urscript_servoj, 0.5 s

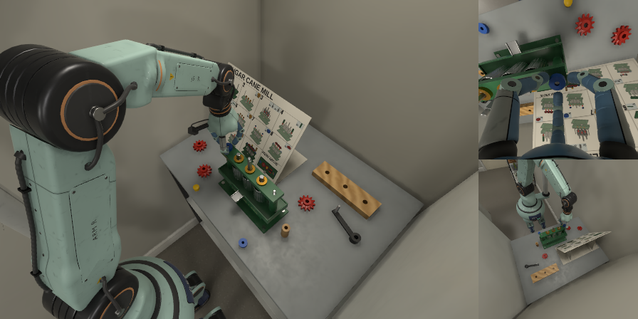R joints -23 19 103 -3 53 -22, 438 185 1056, 0 0 -100, 68 73 0, 35, tips 0 -25 147, 22 13 147, -22 13 147. Torso joints 311. Base. Camera 193 -245 1659, 32 48 -82, 77 -63 -7
servoj([-0.4031, 0.3370, 1.7999, -0.0441, 0.9187, -0.3882])
rq_move(192)
set_thumb([0.000, -0.025, 0.147])
set_index([0.022, 0.013, 0.147])
set_middle([-0.022, 0.013, 0.147])
set_torso([0.311])
set_base([0.000, 0.000, 0.0000])

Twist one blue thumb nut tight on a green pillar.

servoj([-0.4042, 0.3335, 1.8013, -0.0483, 0.9178, -1.5093])
set_index([0.022, 0.013, 0.146])
set_middle([-0.023, 0.013, 0.147])
